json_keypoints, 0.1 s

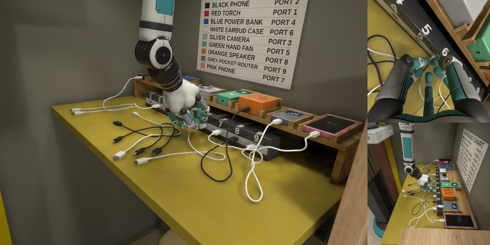R 526 -160 51, 62 3 -78, -8 -99 -10, 24, tips 0 -20 146, 19 -6 146, 12 16 146, -12 16 146, -20 -6 146. Base. Camera 27 -681 300, 62 71 -34, 77 -64 5
{"arm": {"points": [450.9, -163.6, 145.2, 527.2, -138.1, 53.6, 523.9, -181.4, 49.1], "thumb": [0.0, -20.0, 146.4], "index": [18.7, -6.2, 146.4], "middle": [11.6, 15.9, 146.1], "ring": [-11.6, 16.2, 146.0], "little": [-19.6, -6.1, 146.2]}, "base": [0.0, 0.0, 0.000]}

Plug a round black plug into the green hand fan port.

{"arm": {"points": [433.5, -174.0, 159.1, 509.4, -135.3, 70.9, 508.2, -185.0, 62.4], "thumb": [0.0, -23.9, 146.4], "index": [23.7, -7.2, 146.4], "middle": [14.6, 19.9, 146.1], "ring": [-14.6, 20.2, 146.0], "little": [-23.6, -7.1, 146.2]}}
